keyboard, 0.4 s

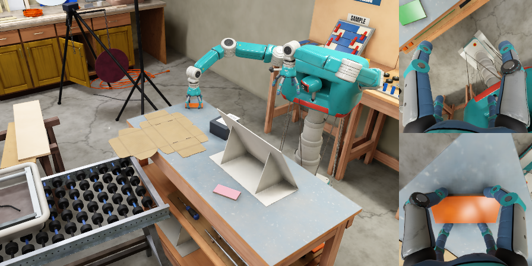R -32 1055 1979, 0 100 -1, 69 -1 -72, 74, tips 0 -46 123, 47 0 123, 0 41 123, -42 0 123. L 452 811 1706, 0 100 0, -75 0 66, 126, tips 0 73 123, 73 0 123, 0 -73 123, -73 0 123. Base. Camera 1067, 0 54 84, 100 0 0

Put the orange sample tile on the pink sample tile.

R> d13 r63 w30 q12 x15
